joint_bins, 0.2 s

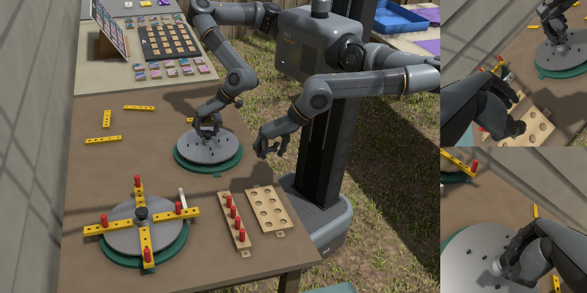R joints 96 41 -100 117 62 -89 135, 529 -15 86, 1 0 -100, 82 -57 1, 26, tips 17 24 123, 25 68 125, 6 67 124, -14 43 56. L joints 12 102 -11 130 95 -46 8, 502 279 165, 0 0 -100, -82 57 0, 33, tips 17 -22 124, 26 -72 125, 6 -71 125, -13 -40 66. Torso joints 567. Base. Camera 1182 963 871, -48 -66 -58, -81 59 0

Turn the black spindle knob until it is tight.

126 118 134 117 143 112 148 31 128 128 128 128 128 128 128 128 128 128 128 128 127 129 129 128 129 129 127 88 128 128 128 128 128 128 128 128 128 128 128 128 128 128 128 128
